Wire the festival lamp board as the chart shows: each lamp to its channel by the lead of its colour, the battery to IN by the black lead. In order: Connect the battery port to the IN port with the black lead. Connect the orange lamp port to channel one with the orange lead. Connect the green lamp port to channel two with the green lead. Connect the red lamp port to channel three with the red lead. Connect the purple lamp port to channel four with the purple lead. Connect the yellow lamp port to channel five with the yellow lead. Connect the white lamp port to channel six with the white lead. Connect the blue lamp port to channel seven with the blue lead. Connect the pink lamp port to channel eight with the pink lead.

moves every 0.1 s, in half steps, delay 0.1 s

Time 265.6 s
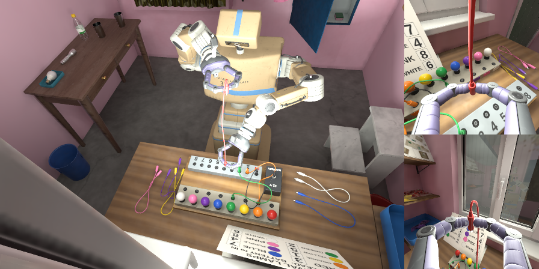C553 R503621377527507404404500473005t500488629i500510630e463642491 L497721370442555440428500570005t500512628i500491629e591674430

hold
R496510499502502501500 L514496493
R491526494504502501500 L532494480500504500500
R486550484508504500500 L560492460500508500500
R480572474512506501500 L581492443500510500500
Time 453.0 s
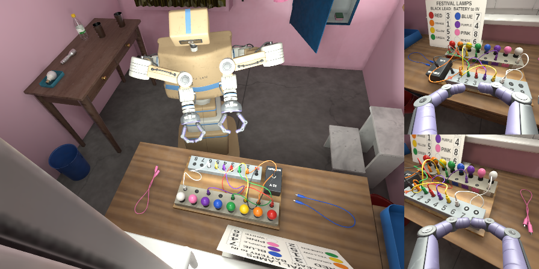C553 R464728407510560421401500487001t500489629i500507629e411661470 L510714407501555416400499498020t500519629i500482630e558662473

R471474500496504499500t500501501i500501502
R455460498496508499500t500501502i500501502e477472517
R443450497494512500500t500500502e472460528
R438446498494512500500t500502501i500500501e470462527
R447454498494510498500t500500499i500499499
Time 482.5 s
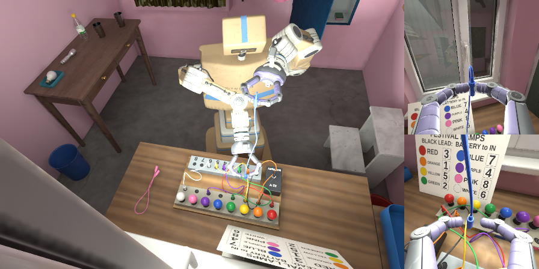C553 R518720355502555416400500498024t500479630i500520630e474662442 L521621362451507413413500549005t500512630i500490631e587644461

Rt500503500i500495500
Ri500495500
Rt500503500
Rt500503500i500495500
Rt500504500i500495500
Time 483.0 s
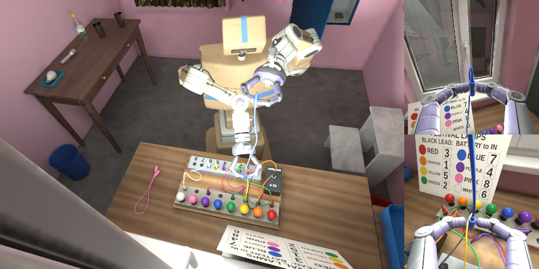C553 R518721355502555416400500498013t500484630i500514630e474663441 L521621362451507413413500549005t500512630i500490631e587644461

Rt500504500i500495500
Rt500499500i500499500
Rt500506496i500489493
Rt500513490i500479484
Rt500518487i500474479
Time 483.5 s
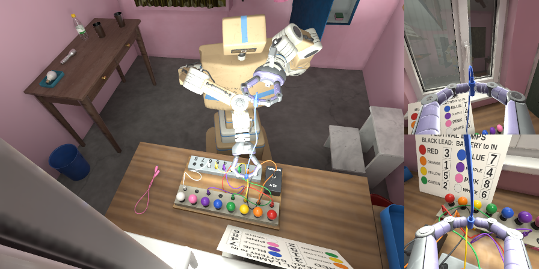C553 R518721355502555416400500498007t500486629i500510630e474663441 L521621362451507413413500549005t500512630i500490631e587644461

Ri500476481
Rt500517489i500475481
Rt500517490
R498496501498502501500 L501500502
R484494498498508501500 L505508497502498499500
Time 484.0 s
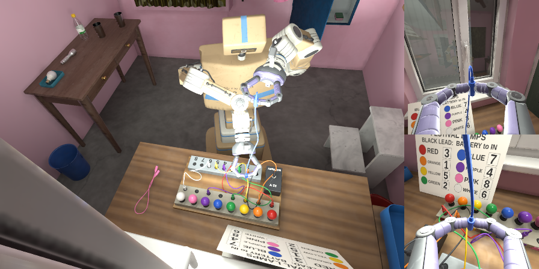C553 R518721355502555416400500498005t500488628i500509629e474663441 L521621362451507413413500549005t500512630i500490631e587644461

R467494493495516503500 L513520491505496497500
R437500487495528505500e507522488 L522542481509494496500
R414514481493536504500 L533562469514492495500
R401536476493534504500 L540580459516488494500
R405552475493528502500 L543590454519486493500
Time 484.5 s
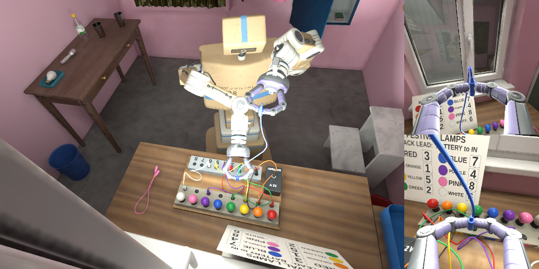C553 R504722351483550415402498519005t500488628i500509629e475667439 L526632357456515412411499545005t500512630i500490631e589646457

R427560480496520501500 L548594453521486491500
R452558487 L550594453521486491500
R478542496500504500500e487540480 L544584458519488493500
R493524502500502500500e492532485 L536568466516488494500
R499510504t500517489i500473480 L527548478511492497500
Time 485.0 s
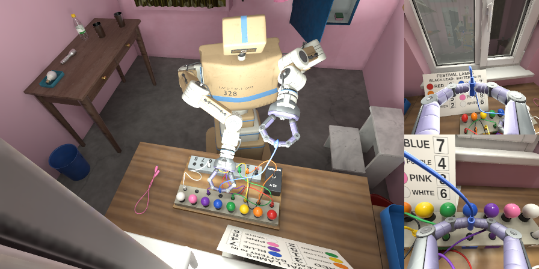C553 R490736347473549417405498530005t500488628i500509629e471676434 L538655344467533411406499534005t500512630i500490631e588653450

L516530488507494498500
L509514496
hold
hold
hold
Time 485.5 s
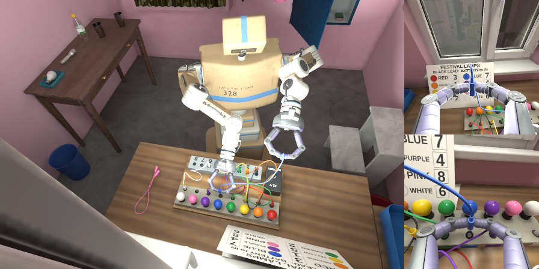C553 R490737347472548417405497530005t500488628i500509629e471677433 L541662341471537412405499530005t500512630i500490631e587655449

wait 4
R499500502
R499504504
R499508504
R499508504
R499508502
R499508502
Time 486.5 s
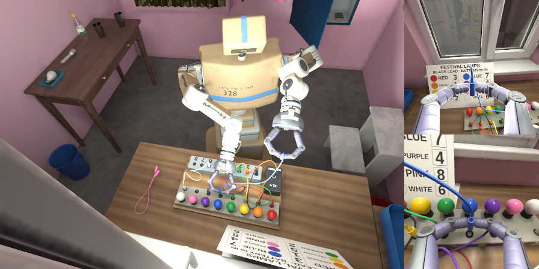C553 R490739347472548417405497530005t500488628i500509629e471678433 L541661341471537412405499530005t500512630i500490631e587655449

R499508502
R499508504
R499508504
R499508504
R499508502498500499500
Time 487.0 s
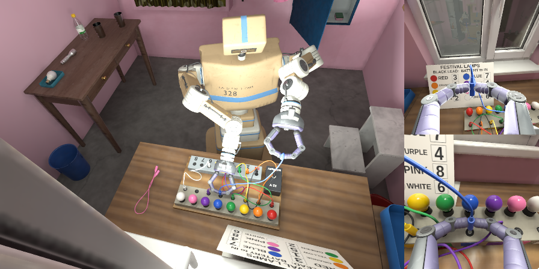C553 R490741347472548417405497530005t500488628i500509629e472680432 L541661341471537412405499530005t500512630i500490631e587655449

R499508502
R499508504
R499508504
R499510502
R499510502
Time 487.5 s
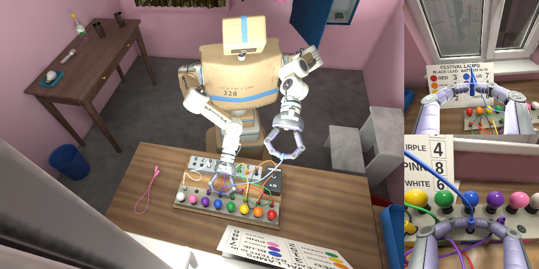C553 R490744348472548417405497530005t500488628i500509629e472681432 L541662341471537412405499530005t500512630i500490631e587655449

R499510502
R499514502 L501498504
R499516502e496522493
R501518504e492526492
R499520504
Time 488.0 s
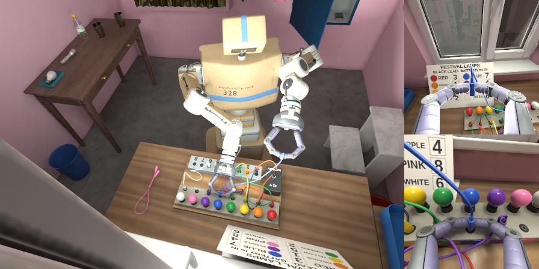C553 R490746347472547416405498530005t500488628i500509629e471684431 L541661341471537412405499530005t500512630i500490631e587655449

R499524504
R499520502
R499498502
hold
R499498502
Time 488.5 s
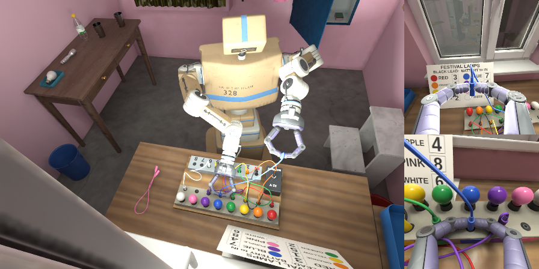C553 R490746347472548417405497530005t500488628i500509629e471685431 L541662341471537412405499530005t500512630i500490631e587655449

hold
hold
hold
R499504504
R499506504
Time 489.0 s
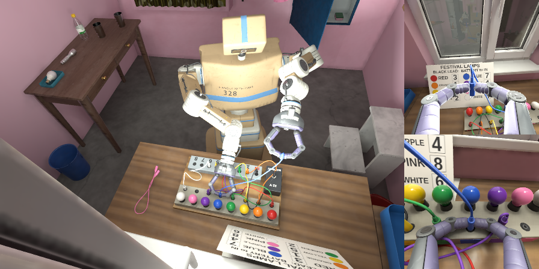C553 R490747347472548417405497530005t500488628i500509629e471685431 L541661341471537412405499530005t500512630i500490631e587655449

Lt500492495i500514490
R499506502
hold
hold
R499498502500500500500
hold
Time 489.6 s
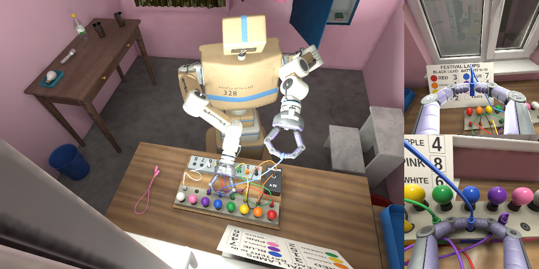C553 R490747347472548417405497530005t500488628i500509629e471685431 L541661341471537412405499530005t500512630i500490630e587655449

hold
hold
R499496504
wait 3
Ri500474480
Rt500511493i500482488
Rt500501499i500497497
Rt500494502i500508501
R499498502t500494502i500509501
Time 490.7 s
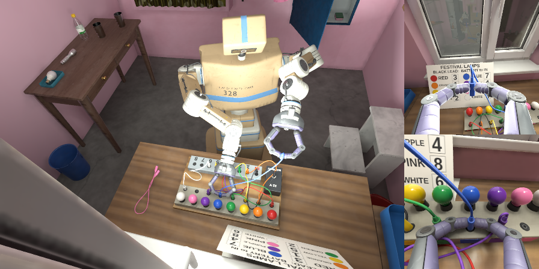C553 R490746348472548417405497530006t500487629i500510630e471684431 L541661341471537412405499530005t500512630i500490630e587655449

Rt500494501i500509501
Rt500497500i500508501
Rt500498500
hold
R499500502
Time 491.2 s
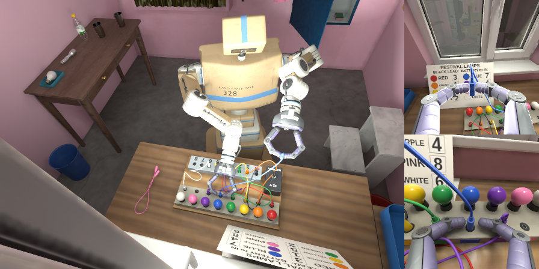C553 R490746348472548417405497530021t500482629i500520630e471684431 L541661341471537412405499530005t500512630i500490630e587655449

R499498502i500502501
R500482506i500501501
R502460509t500502500i500498499
R501434511500500500500t500505498i500493497
R503418511t500509496i500488494
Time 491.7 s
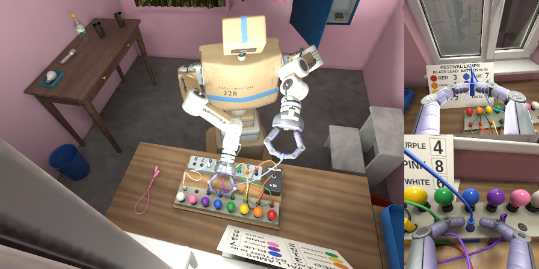C553 R490744348472548417405498530022t500481630i500520631e471682431 L541662341471537412405499530005t500512630i500490630e587655449

R503412513i500490495
R505416520t500496502i500503503
R512424534t500493504e509446527
R514438547t500493503e520442534
R513458545e522452533
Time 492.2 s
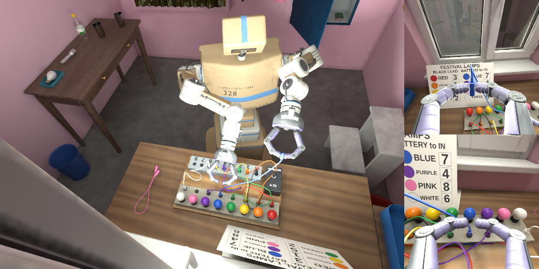C553 R492722354473548416405498530016t500483630i500516630e471666438 L541661341471537412405499530005t500512630i500490630e587654449

R510476534e519470524
R506488518i500501500e511488511
hold
R499498504
hold
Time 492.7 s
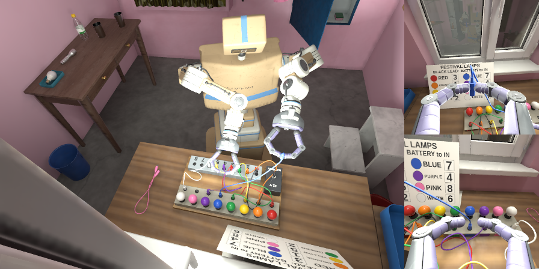C553 R494718359472548417405497530020t500481630i500518631e473661442 L541661341471537412405499530005t500512630i500490630e587655449

hold
R501496504t500502500i500499500
R505486514500494500500i500497499e493484511
R509472527502486499500t500504498i500493497e481464524
R515448552504474499500t500501500i500499500e455444538
R523430570506464500500e428438545 L500502506
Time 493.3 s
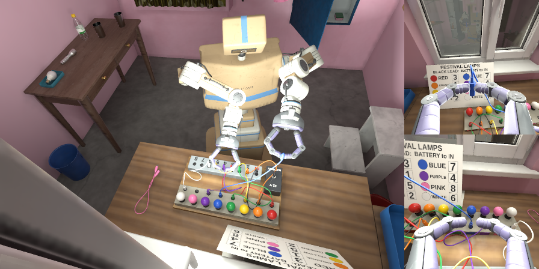C553 R496714363478549415403497524013t500484629i500514629e471657445 L541661341471537412405499531005t500512630i500490630e587655449

R529414584507456498500t500499501 L502518509502494501500
R535408592507450496500 L503538511504488499500
R533412587507452498500 L506572518507476498500
R529420578507458498500 L508600525509468498500
R522438558506468500500 L509616529509464498500t500491495i500516490
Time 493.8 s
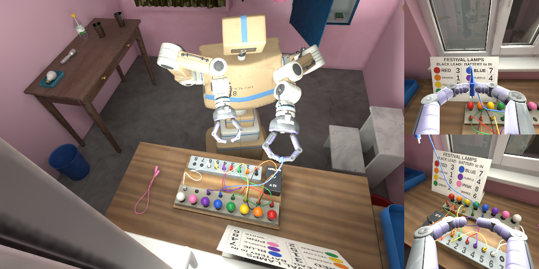C553 R504694384512553416401499485016t500483630i500516631e450643459 L542672343482540410402498519005t500512630i500490630e588655449

R515460537504478499500 L511610528509466498500t500489493i500518487
R509480519 L509584521509472498500t500487492i500521485
L507554514506482500500t500486491i500523483
R501496502 L504522509502490501500t500484490i500525480
Lt500487492i500521484
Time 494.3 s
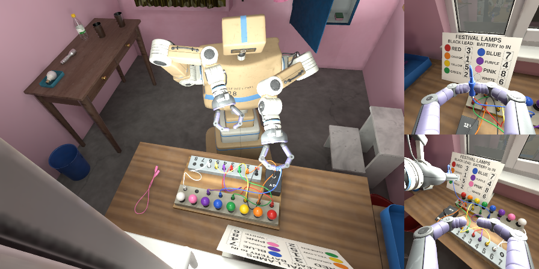C553 R507687390523555419404500473016t500483630i500516631e441641464 L544694348502546411400499496005t500511629i500490630e583659446

Lt500491495i500517489
Lt500493496i500514491
hold
hold
R503498503 L504498501
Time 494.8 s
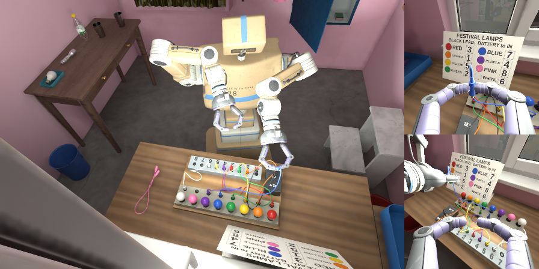C553 R507687390523555419404500473016t500483630i500516631e441641464 L544694348503546411400498495005t500512630i500490630e582660446

hold
hold
hold
hold
B498495500
B494486500
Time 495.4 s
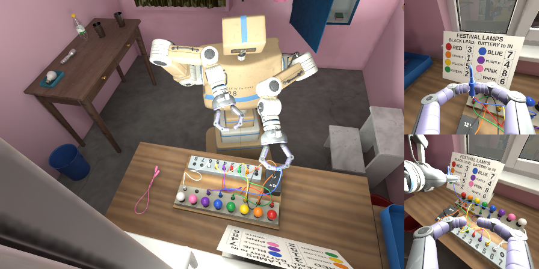C553 R507687390523555419404500473016t500483630i500516631e441641464 L544695348503546411400498495005t500512630i500490630e582660446

B489476500
R495496505 B484467500
B480459500
B477452499
B475446499
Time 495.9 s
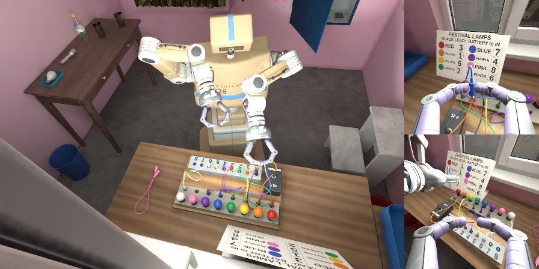C553 R489687399523555419404500473016t500483630i500516631e423641473 L526695356503546411400498496005t500512630i500490630e564660454

B474443500
B472441500
B472440499
B473442499
B475448500
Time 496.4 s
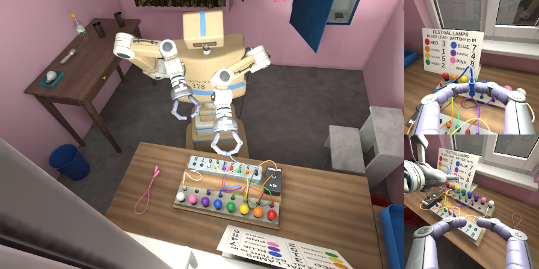C553 R458687412523554419404500473016t500483630i500516631e393641486 L495694370503546411400499496005t500512630i500490630e534660467

B478453500
B481460499
B485469499
B489477500
B495488500
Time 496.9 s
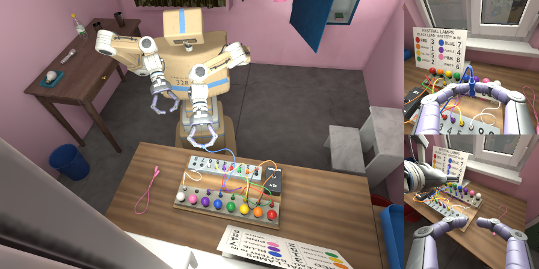C553 R439687421523555419404500473016t500483630i500516631e374641494 L476694378503546411400499496005t500512630i500490630e515660476

hold
hold
hold
hold
hold
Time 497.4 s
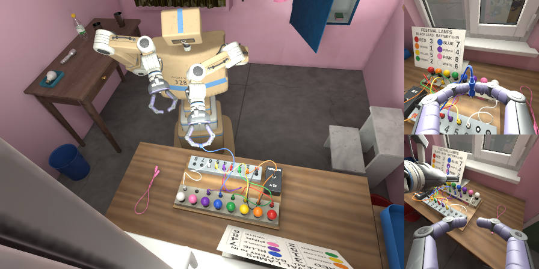C553 R439687421522555419404500473016t500483630i500516631e373641495 L476695378503546411400498496005t500512630i500490630e514660476

hold
hold
hold
hold
hold
L504512507498500499500
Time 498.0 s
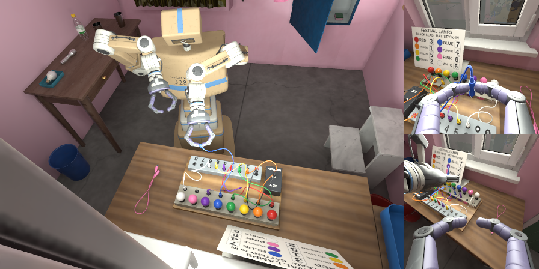C553 R439687421523555419404500473016t500483630i500516631e373641495 L475695378503546411400499496005t500512630i500490630e514660476

L508532510496500501500
L512566516492500500500
L515592521486502498500
L505610528480502499500
L491614535473500499500
